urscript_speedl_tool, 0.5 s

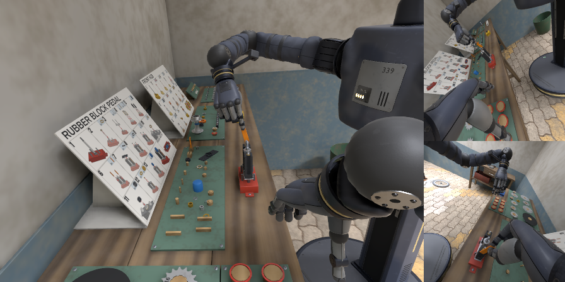R 68 272 685, 26 96 -6, -11 -3 -99, 0, tips 16 39 124, 17 52 126, 7 45 63, -10 43 56, -22 42 51. L 133 307 282, -1 100 0, 20 0 -98, 96, tips 15 12 123, 21 -106 124, 4 -106 125, -13 -107 122, -28 -104 102. Base. Camera 447, -3 42 91, 100 7 0

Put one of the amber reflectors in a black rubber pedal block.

speedl(in_tool([-0.004, 0.005, 0.010, -0.04, 0.01, 0.00]), a=5) # right
rq_move(255) # right
set_thumb([0.000, 0.000, 0.000]) # right
set_index([0.000, 0.000, 0.000]) # right
set_middle([0.000, 0.000, 0.000]) # right
set_ring([0.000, 0.000, 0.000]) # right
set_little([0.000, 0.000, 0.000]) # right
speedl(in_tool([0.000, 0.000, 0.000, 0.00, 0.00, 0.00]), a=5) # left
rq_move(0) # left
set_thumb([0.000, 0.000, 0.000]) # left
set_index([0.000, 0.000, 0.000]) # left
set_middle([0.000, 0.000, 0.000]) # left
set_ring([0.000, 0.000, 0.000]) # left
set_little([0.000, 0.000, 0.000]) # left
set_base([0.000, 0.000, 0.000])
